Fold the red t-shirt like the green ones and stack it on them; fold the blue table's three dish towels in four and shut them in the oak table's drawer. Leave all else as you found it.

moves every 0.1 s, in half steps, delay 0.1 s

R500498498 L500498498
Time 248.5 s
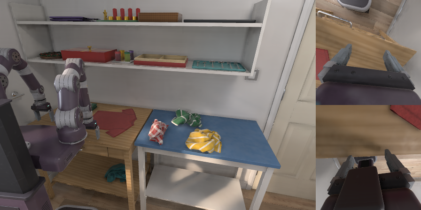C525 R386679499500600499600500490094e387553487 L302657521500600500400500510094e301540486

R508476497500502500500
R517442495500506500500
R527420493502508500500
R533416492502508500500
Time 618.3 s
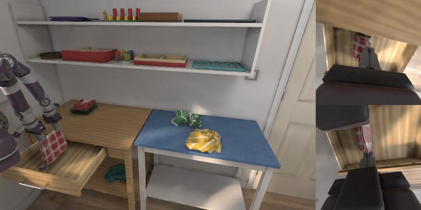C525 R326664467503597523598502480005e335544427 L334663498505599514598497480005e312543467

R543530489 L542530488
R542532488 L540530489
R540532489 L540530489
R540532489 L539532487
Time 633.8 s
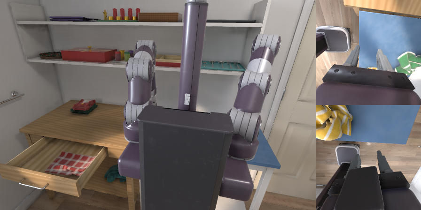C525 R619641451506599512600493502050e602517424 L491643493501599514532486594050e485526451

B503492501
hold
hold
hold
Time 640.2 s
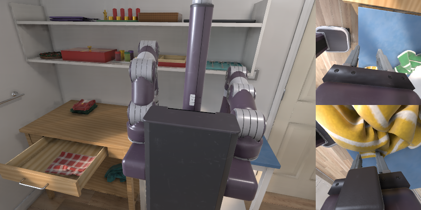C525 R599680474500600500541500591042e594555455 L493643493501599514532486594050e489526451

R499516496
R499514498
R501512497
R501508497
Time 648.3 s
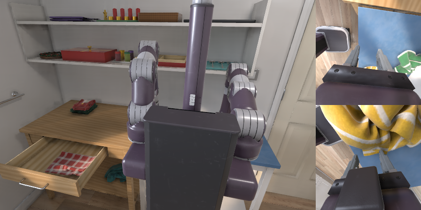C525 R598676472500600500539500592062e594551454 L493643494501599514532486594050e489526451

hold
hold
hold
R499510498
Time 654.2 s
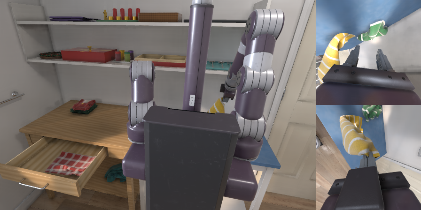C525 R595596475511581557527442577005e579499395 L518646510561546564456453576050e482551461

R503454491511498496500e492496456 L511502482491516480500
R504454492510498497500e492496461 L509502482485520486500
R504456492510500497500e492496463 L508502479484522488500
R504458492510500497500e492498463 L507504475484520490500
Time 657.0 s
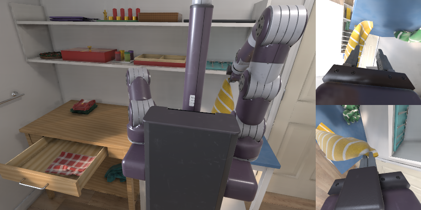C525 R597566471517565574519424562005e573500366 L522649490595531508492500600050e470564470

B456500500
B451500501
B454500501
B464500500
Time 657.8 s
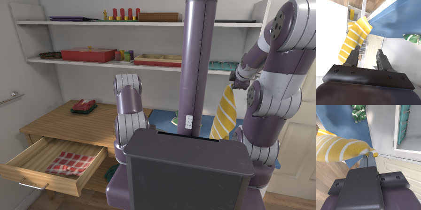C525 R590566445517564575519423562005e567499341 L515648464595531508492500600050e463565444

hold
hold
hold
hold
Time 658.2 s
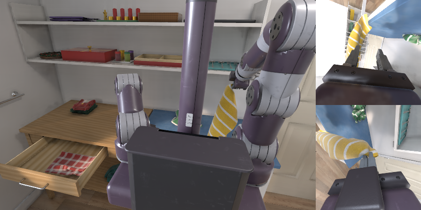C525 R590566445517564575519423561005e567500340 L515648464595531508492500600050e463564444

hold
hold
hold
hold
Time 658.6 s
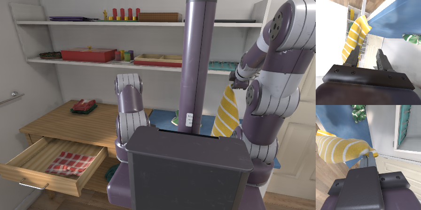C525 R590566446517564575519424562005e567500340 L516649464595531508492500600050e463564444

hold
hold
hold
hold
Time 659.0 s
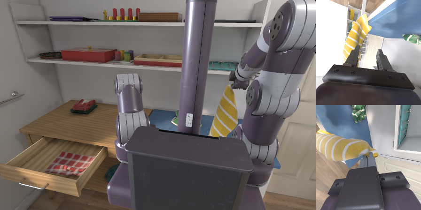C525 R590566445517564575519423562005e567500340 L515649464595531508492500600050e463564444

hold
hold
hold
hold
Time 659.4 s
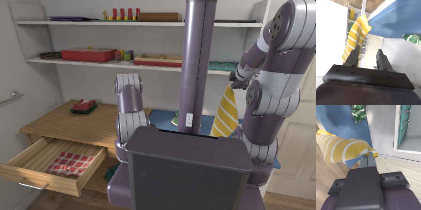C525 R590566446517564575519423562005e567500340 L515649464595531508492500600050e463564444

hold
hold
hold
hold
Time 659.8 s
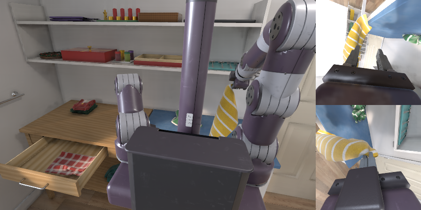C525 R590566446517564575519424562005e567500340 L516649464595531508492500600050e463564444

hold
hold
hold
hold
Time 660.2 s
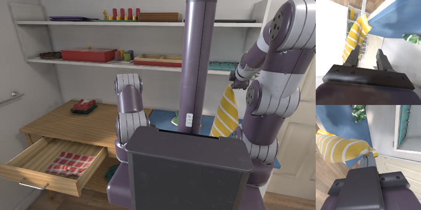C525 R590566446517564575519424562005e567500340 L515649464595531508492500600050e463564444

hold
hold
hold
hold
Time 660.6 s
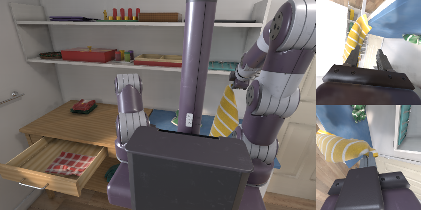C525 R590566446517564575519424562005e567500340 L515649464595531508492500600050e463564444

hold
hold
hold
hold
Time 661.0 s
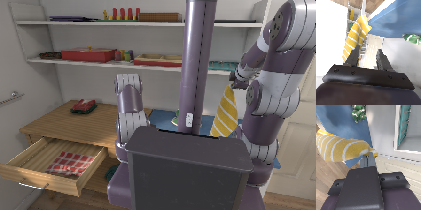C525 R590566446517564575519423562005e567500340 L515649464595531508492500600050e463564444

hold
hold
hold
hold
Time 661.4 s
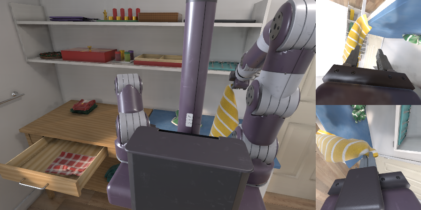C525 R590566446517564575519423562005e567500340 L515649464595531508492500600050e463564444

hold
hold
hold
hold
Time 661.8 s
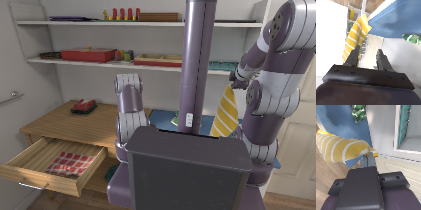C525 R590566446517564575519424562005e567500340 L515649464595531508492500600050e463564444

hold
hold
hold
hold
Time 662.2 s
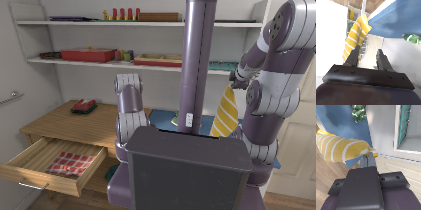C525 R590566446517564575519424562005e567500340 L515649464595531508492500600050e463564444

hold
hold
hold
hold
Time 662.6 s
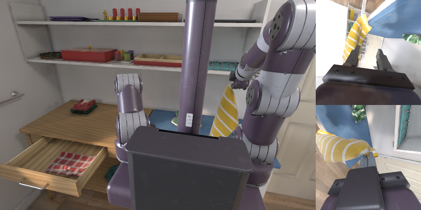C525 R590566446517564575519424562005e567500340 L515649464595531508492500600050e463564444

hold
hold
hold
hold
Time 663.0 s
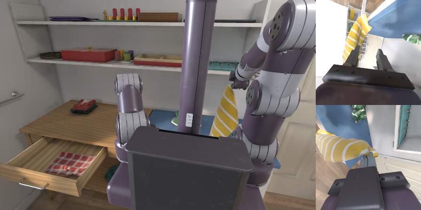C525 R590566446517564575519424562005e567500340 L515649464595531508492500600050e463564444

hold
hold
hold
hold
hold
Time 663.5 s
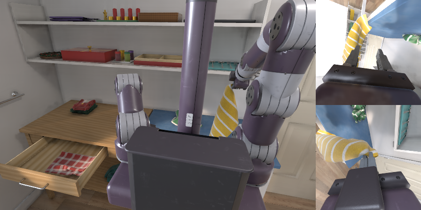C525 R590566446517564575519424562005e567500340 L515649464595531508492500600050e463564444

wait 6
B499500500
B491500500
B478500500
B467500500
B465501500
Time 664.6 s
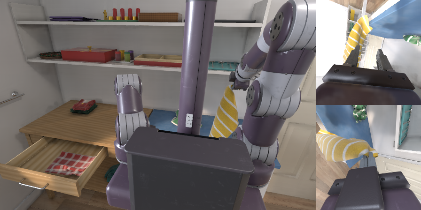C525 R590567443517565574519424562005e565500336 L515649461595531508492500600050e462564440

B473501500
hold
hold
hold
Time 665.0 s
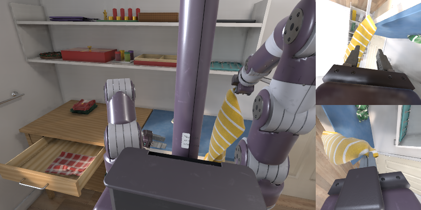C525 R586565428517563575518423561005e563500325 L511647447595531508492499600050e459564429

hold
hold
hold
hold
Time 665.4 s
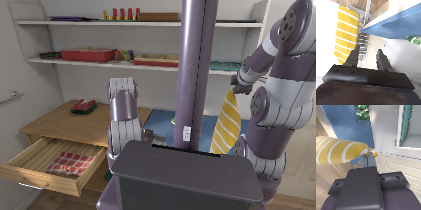C525 R587566432517565574519424562005e563500326 L512649451595531508492500600050e459564430

hold
hold
hold
hold
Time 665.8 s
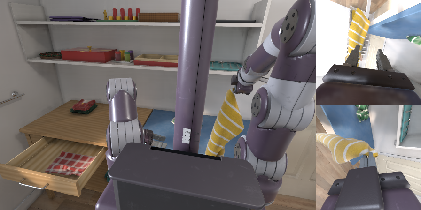C525 R587566431517564575519424562005e563500326 L512649450595531508492500600050e459564430

hold
hold
hold
hold
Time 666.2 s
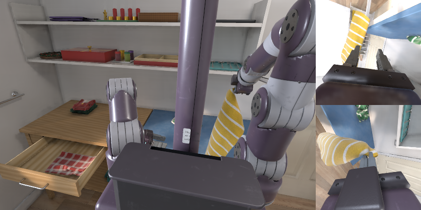C525 R587566431517564575519423562005e563500326 L512648449595531508492500600050e459564430

hold
hold
L510530491
L519562486500502500500
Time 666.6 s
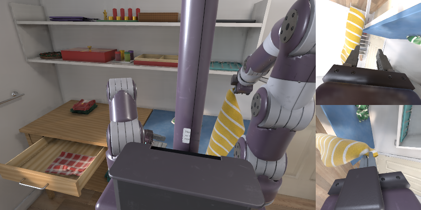C525 R587566431517564575519424562005e563500326 L512649450595531508492500600050e459564430

L522574485
L520574485500502500497
L520574483
L520572483501502502500
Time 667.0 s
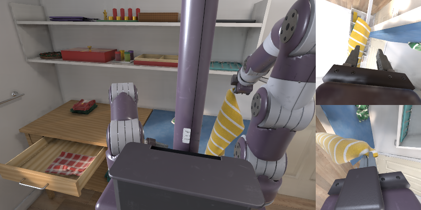C525 R587566431517564575519424562005e563500326 L516663447595531506494500600047e462579432

L520572485501502502500
L520568485500502500500
L513544489
hold
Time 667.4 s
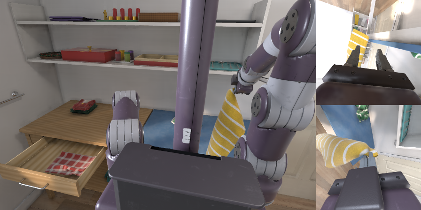C525 R587566431517564575519424562005e563500326 L521679444595530504496500600047e466594431

hold
hold
hold
hold
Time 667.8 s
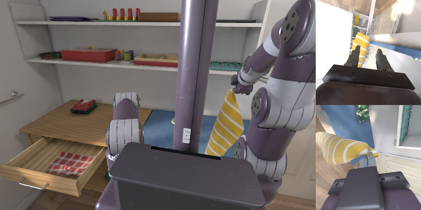C525 R587566431517564575519423562005e563500326 L521681444595531504496500600047e466596431

hold
hold
hold
hold
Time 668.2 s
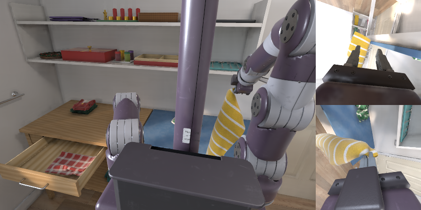C525 R587566431517564575519424562005e563500326 L521681444595531504495500600047e466596431

hold
hold
hold
hold
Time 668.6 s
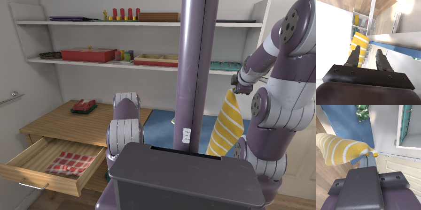C525 R587566431517564575519424562005e563500326 L521681444595531504495500600047e466596431

hold
hold
hold
hold
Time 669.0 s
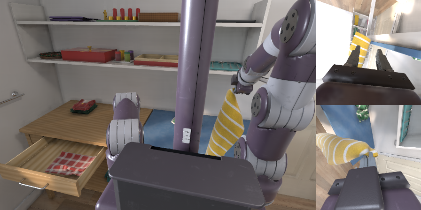C525 R587566431517564575519424562005e563500326 L521681444595531504495500600047e466596431

hold
hold
hold
hold
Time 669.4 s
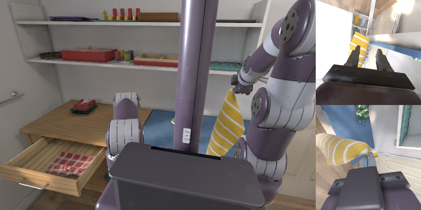C525 R587566431517564575519424562005e563500326 L521681444595531504495500600047e466596431

hold
hold
hold
hold
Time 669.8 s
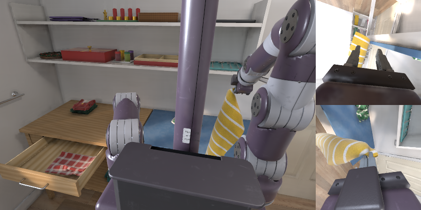C525 R587566431517564575519424562005e563500326 L521681444595531504495500600047e466596431

hold
hold
hold
hold
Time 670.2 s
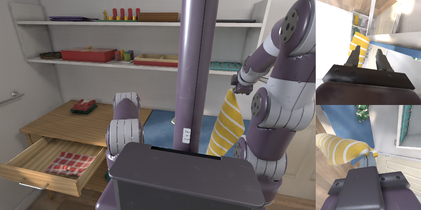C525 R587566431517564575519424562005e563500326 L521681444595531504495500600047e466596431

hold
hold
hold
hold
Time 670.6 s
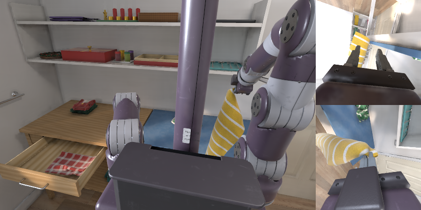C525 R587566431517564575519424562005e563500326 L521681444595531504495500600047e466596431

hold
hold
hold
hold
hold
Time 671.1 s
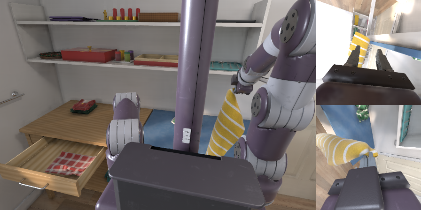C525 R587566431517564575519424562005e563500326 L521681444595531504495500600047e466596431

L499498496
R495496497502506508500 L498500492501494502500
R491494497505510515500 L498500486501490502500
R489492497506512519500 L497500484503488501500
R489492497504512520500 L496500482503488501500
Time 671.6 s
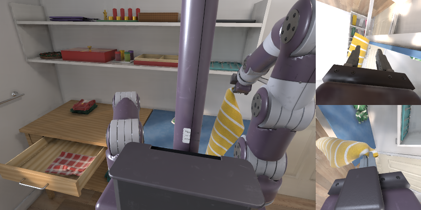C525 R586565431516564575527424559005e563500325 L521681442594532509491500600047e466595430

R487492498504512518500 L496500482501486502500
R487492498504512518500 L497500484501486502500
R489492499504512520500 L496500482502488499500
R489492499504512520500 L496500482502488499500
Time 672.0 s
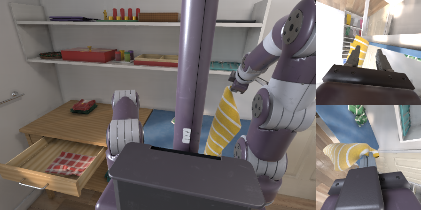C525 R583564431514565575543428554005e563500324 L520682439593533519481499598047e465595429

R487492498504512520500 L497500484502486499500
R487492498504512520500 L497500484501486497500
R489492497504512520500 L496500482501488497500
R489492499504512518500 L496500482501488497500
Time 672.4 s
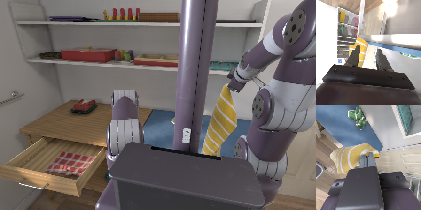C525 R581563431512565575558434548005e563500323 L519682436591531528471498596047e465596427

R487494500504512518500 L497500484501488497500
R487494498504512520500 L497500484501488496500
R489492497504512520500 L497500484501488496500
R489492497502512520500 L497500484503488495500
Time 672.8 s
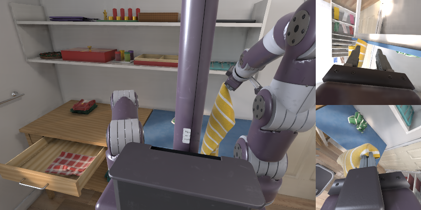C525 R578562431510564576571442540005e564500323 L518683433588529537462498593047e464599424

R489492497502512520500 L496500482503488495500
R489492499504512518500 L496500482503488495500
R487492500504512518500 L497500484502488493500
R487494500502512520500 L499500484502488493500
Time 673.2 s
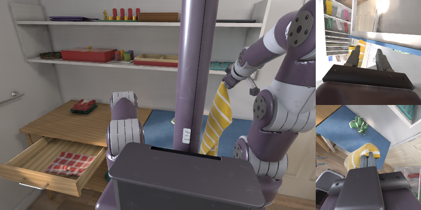C525 R576560431508564576581452532005e564500322 L517683429586525545454498589047e464602422

R489494499502512520500 L499500484502488493500
R489494497502512520500 L496500482502488493500
R489492497502512518500 L496500482502490493500
R489492499502510518500 L497500484502490493500
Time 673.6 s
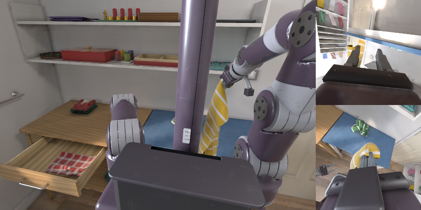C525 R573559431506564576590464523005e564501321 L517683426583520553446499584047e464607418

R494496500502506512500 L499500490503494495500
R497498499
hold
hold
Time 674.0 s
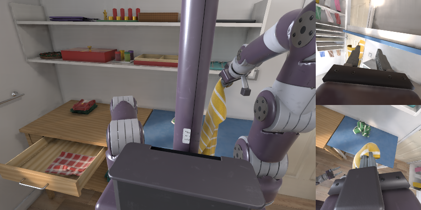C525 R572558432504564577593470520005e565501321 L516683424581517556443500582047e464610416

hold
hold
hold
hold
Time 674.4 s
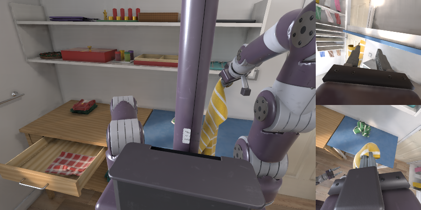C525 R572558432504564577593470520005e565501321 L516683424581517556444500583047e464610416

hold
R499500498500502500500
hold
hold
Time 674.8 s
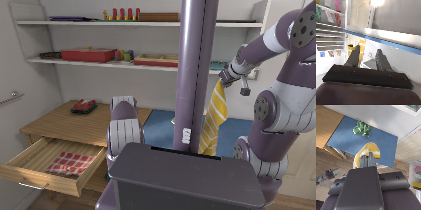C525 R572559432505564576593470519005e565501321 L516683424581517556444500583047e464610416

hold
hold
hold
hold
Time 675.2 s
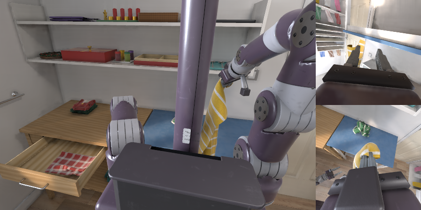C525 R572559432505564576593470519005e565501321 L516683424581517556444500583047e464610416

hold
hold
hold
hold
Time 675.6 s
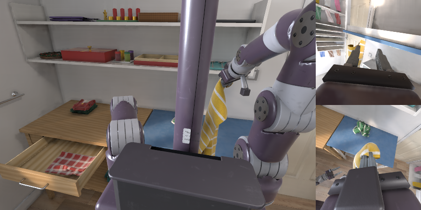C525 R572559432505564576593470519005e565501321 L516683424581517556444500583047e464610416

hold
hold
hold
hold
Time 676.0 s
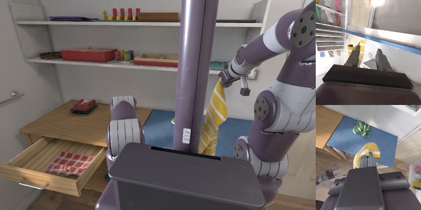C525 R572559432505564576593470519005e565501321 L516683424581517556444500583047e464610416

hold
hold
hold
hold
hold
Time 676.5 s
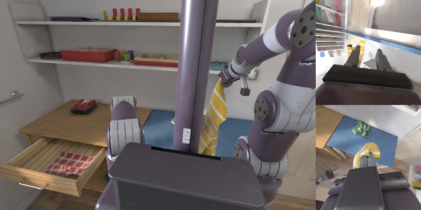C525 R572559432505564576593470519005e565501321 L516683424581517556444500583047e464610416

hold
hold
hold
hold
hold
